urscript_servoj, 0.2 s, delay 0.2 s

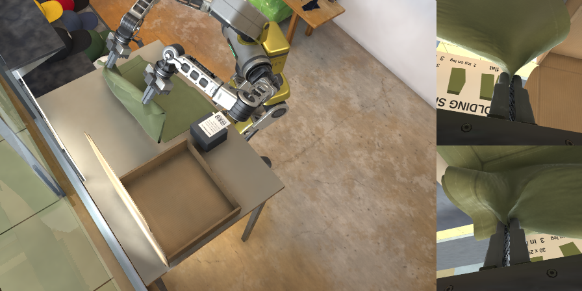R joints 109 30 -95 81 -97 66 -142, 620 -111 155, 59 17 -79, -28 96 0, 4. L joints 133 36 -102 92 89 -89 68, 529 196 274, 59 17 -79, -27 96 0, 3. Torso joints 292. Base. Camera 602 1009 1403, -20 -43 -88, -94 34 5
servoj([1.9032, 0.5278, -1.6661, 1.4109, -1.6877, 1.1529, -2.4759]) # right
rq_move(246) # right
servoj([2.3185, 0.6363, -1.7788, 1.6105, 1.5530, -1.5595, 1.1875]) # left
rq_move(247) # left
set_torso([0.292])
set_base([0.000, 0.000, 0.0000])

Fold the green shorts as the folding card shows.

servoj([1.8991, 0.5220, -1.6697, 1.3983, -1.6897, 1.1541, -2.4803]) # right
rq_move(243) # right
servoj([2.3147, 0.6332, -1.7806, 1.6013, 1.5520, -1.5593, 1.1803]) # left
rq_move(252) # left
set_base([-0.073, 0.000, 0.0005])
